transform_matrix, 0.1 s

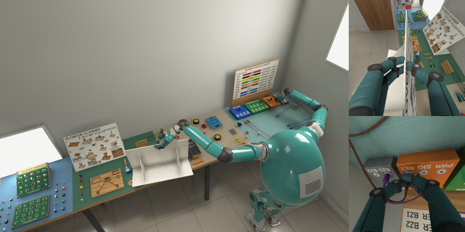R 656 -462 887, 51 -20 -84, 17 98 -13, 0, tips 0 -8 145, 12 -3 142, -12 12 147. L 288 850 1216, 16 77 -62, 98 -19 2, 0, tips 0 6 144, 12 -10 145, -12 -5 146. Base. Camera -693 980 2305, 73 -20 -66, -33 -94 -8
right matrix: -0.844 0.170 0.509 0.656 0.077 0.977 -0.200 -0.462 -0.531 -0.130 -0.837 0.887; gripper: 0.000; thumb: 0.000 -0.008 0.145; index: 0.012 -0.003 0.142; middle: -0.012 0.012 0.147
left matrix: 0.102 0.982 0.158 0.288 0.608 -0.187 0.771 0.850 0.787 0.017 -0.617 1.216; gripper: 0.000; thumb: 0.000 0.006 0.144; index: 0.012 -0.010 0.145; middle: -0.012 -0.005 0.146
base: 0.000 0.000 0.000

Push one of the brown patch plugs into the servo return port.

right matrix: -0.845 0.170 0.507 0.656 0.077 0.977 -0.199 -0.462 -0.529 -0.129 -0.839 0.884; thumb: 0.000 0.019 0.128; index: 0.012 -0.016 0.134; middle: -0.012 -0.021 0.128
left matrix: 0.102 0.982 0.158 0.288 0.608 -0.187 0.772 0.849 0.787 0.018 -0.616 1.217; thumb: 0.000 -0.020 0.128; index: 0.012 0.010 0.135; middle: -0.012 0.025 0.126
